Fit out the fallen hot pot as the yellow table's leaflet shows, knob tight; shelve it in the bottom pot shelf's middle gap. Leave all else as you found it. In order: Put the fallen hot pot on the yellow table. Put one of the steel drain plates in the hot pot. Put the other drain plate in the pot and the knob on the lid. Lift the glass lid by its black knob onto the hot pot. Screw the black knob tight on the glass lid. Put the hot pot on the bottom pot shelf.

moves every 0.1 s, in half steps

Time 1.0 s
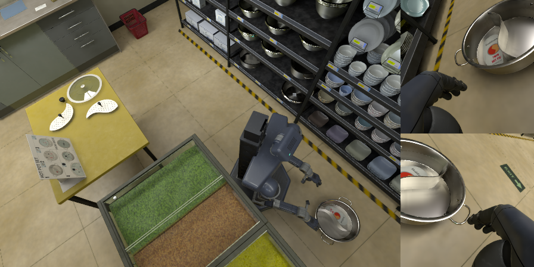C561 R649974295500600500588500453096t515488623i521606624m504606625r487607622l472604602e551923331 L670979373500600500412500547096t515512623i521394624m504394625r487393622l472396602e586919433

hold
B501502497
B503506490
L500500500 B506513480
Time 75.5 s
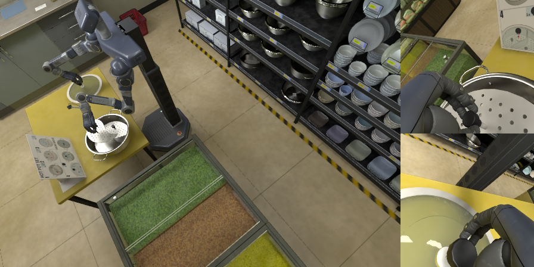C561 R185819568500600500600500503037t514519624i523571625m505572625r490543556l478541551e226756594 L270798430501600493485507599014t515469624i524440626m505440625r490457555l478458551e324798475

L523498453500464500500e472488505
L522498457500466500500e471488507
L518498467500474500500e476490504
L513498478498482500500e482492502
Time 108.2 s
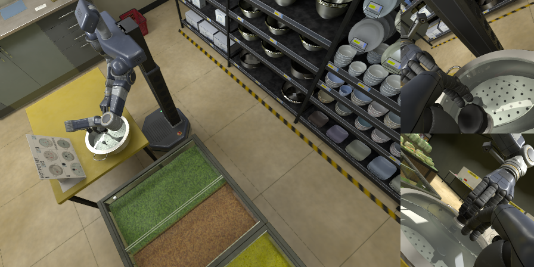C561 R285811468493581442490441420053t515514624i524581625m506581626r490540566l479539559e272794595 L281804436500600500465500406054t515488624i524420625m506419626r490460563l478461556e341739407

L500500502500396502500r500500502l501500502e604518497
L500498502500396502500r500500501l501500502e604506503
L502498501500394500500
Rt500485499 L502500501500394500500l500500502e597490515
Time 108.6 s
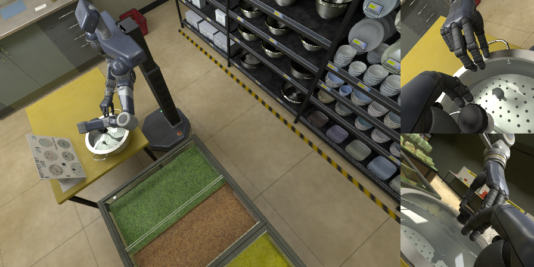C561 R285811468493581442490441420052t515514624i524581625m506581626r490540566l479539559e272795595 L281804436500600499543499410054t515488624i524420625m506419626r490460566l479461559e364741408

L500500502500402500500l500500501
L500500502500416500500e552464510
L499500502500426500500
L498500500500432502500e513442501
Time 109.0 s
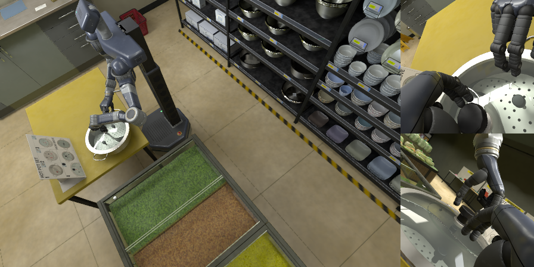C561 R285811468493581442490441420053t515513624i524581625m506581626r490540566l479539559e272795595 L281804436501600500590499456054t515488624i524420625m506419626r490460566l479461559e376733410

Rt500487500 L500498502500440502500
L501498504500444500500
Rt500488500 L501500504500446500500
Rt500488500 L500500502500436500500
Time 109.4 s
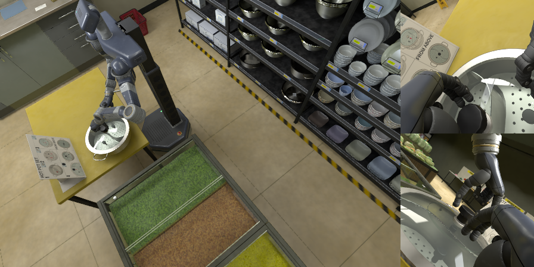C561 R285811468493581442490441420052t516514624i524581625m506581626r490540566l479539559e272795595 L281804437501600500600499497054t515488624i524420625m506419626r490460566l479461559e377730410

Rt500488500 L500498500500420500500
Rt500488500 L498498499500410500500e465606509
Rt500489500 L498498499498402500500
L498498499498394500500e397592507
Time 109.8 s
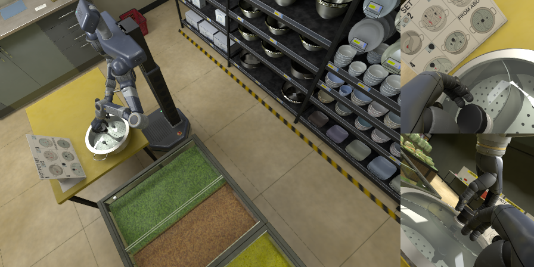C561 R285811468493581442490441420052t516514623i524581625m506581626r490540566l479539559e272795595 L281804437500600501581500558054t515488624i524420625m506419626r490460566l479461559e371752412

L498500500500392498500
L500502500500410498500
L503502503498452499500
Rt499489500 L505500503497486497500
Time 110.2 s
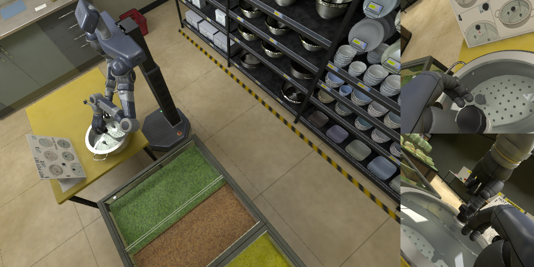C561 R285811468493581442490441420052t517515623i524581625m506581626r490540566l479539559e272795595 L280804437499600500533500595054t515488624i524420625m506419626r490460566l479461559e351766416

L504500501500498498500
hold
hold
Rt499490501
Lt500497500i499503500m500503500
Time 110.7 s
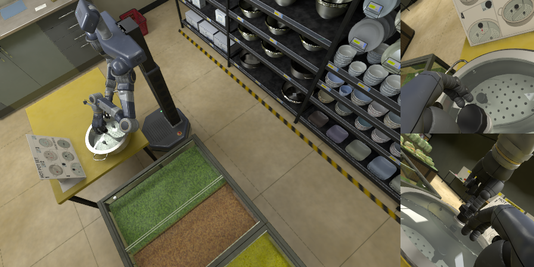C561 R285811468493581442490441420051t516515623i524581625m506581626r490540566l479539559e272795595 L281804437500600500532500595053t515488624i524420625m506419626r490460566l479461559e351766416

Lt500489500i499511500m500511500
Lt500488500i500512500m500512500
Lt500499500i500501500m500501500
Lt500493499i499502499m500502498r500500499l500500499
Rt499489500 Lt501482496i499507498m500507497r500500497l501500497
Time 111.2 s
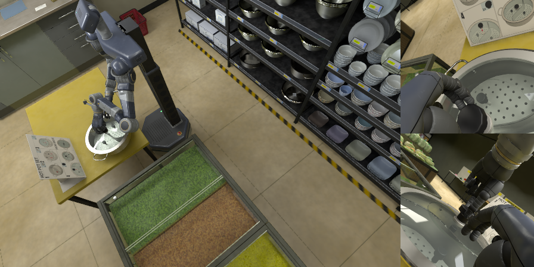C561 R285811469493581442490441420051t516515624i524581625m506581626r490540566l479539559e272795595 L281804437500600500532500595040t515481624i523426625m506425625r490460565l478461559e351766416

L500500502500502500500t502474493i499512497m499512496
L500498500500536500500r500500497l501499497e539470484
Rt499488500 L500498500500580500500t502474493i498515497m500515496r500500497l501499498
L502500500500602500500l500500498e616418479
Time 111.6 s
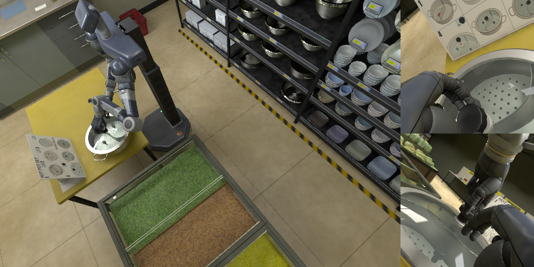C561 R285812468493581442490441420051t516515623i524581625m506581626r490540566l479539559e272795595 L280804437500600500565500576038t516479624i524427625m506426625r490460561l479460555e360760413

L502500501500608500500r500500497l500500498
L502500501500602500500l500500498e582396492
L502500501502594501500
L500500502502582501500i499514497r500499497l500499498
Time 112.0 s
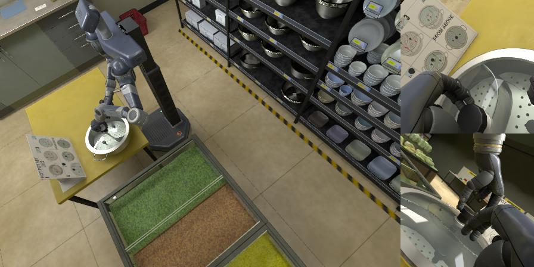C561 R285811468493581442490441420052t516514623i524581625m506581626r490540566l479539559e272795595 L281804437501600500599499512038t516479624i523427625m506427625r490460559l479460553e377738411

Rt498489501 L500500502500566502500
L500500500500554502500
L500500498500550500500
L500500498500552500500m499513496r500499499l500499499e498520499
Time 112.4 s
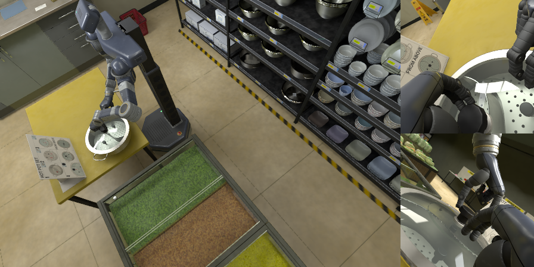C561 R285811469493581442490441420051t516515624i524581625m506581626r490540566l479539559e272795595 L281804436501600500596499470038t516479624i524427625m507427625r490459557l478459552e374721409

L500500500500562500500e513590503
L500500502500572502500e504622507
Rt498487500 L500500502500580502500t501473492m500513496r499498499e472596503
L500500502500594500500
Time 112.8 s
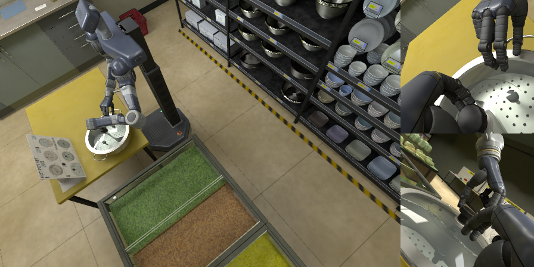C561 R285811468493581442490441420051t515515624i524581625m506581626r490540566l479539559e272795595 L281804436500600500565500424037t516479624i524427625m506427625r490457556l478458551e373741410

L500500502500604500500
Rt499487500 L500500502500608500500e395496485
Rt499486500 L500500502498608500500
L501500504498608500500e388474497
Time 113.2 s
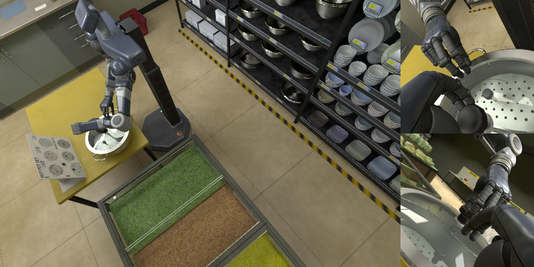C561 R285811468493581442490441420051t515515624i524581625m506581626r490540566l479539559e272795595 L280804436499600500490500400037t516479624i524427625m506427625r490457556l478458551e352743407

L501500504500608500500e392468504
Rt499486499 L502500501500608500500
Rt499485499 L500500502498608500500e412476518
L501500504498608499500e415462521
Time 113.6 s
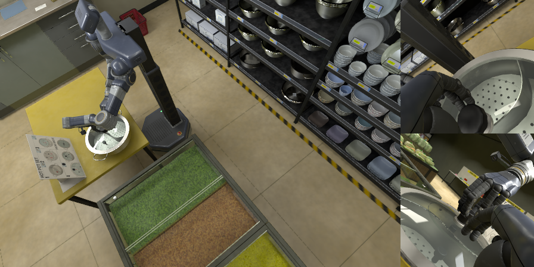C561 R285811468493581442490441420052t516514624i524581625m506581626r490540566l479539559e272795595 L280804436499600501427500431037t516480624i524427625m506427625r490457556l478458551e331737409

Rt498486500 L500500502498608500500e427452522
L502500501498608500500e444458522
Rt499487500 L502500501498596500500t499473492e457462519
Rt499488500 L502500501498556500500
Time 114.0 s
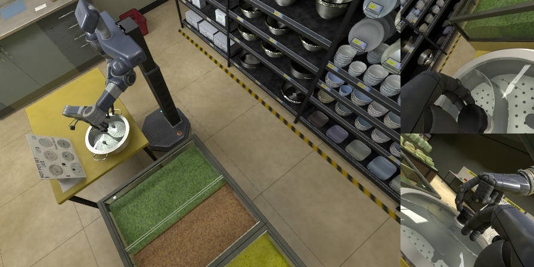C561 R285811469493581442490441420053t516513624i524581625m506581626r490540566l479539559e272795595 L280804437500600500400500507037t516479624i524427625m506427625r490457556l478458551e318728413

hold
Rt499489500 L502498500
hold
Rt500490500
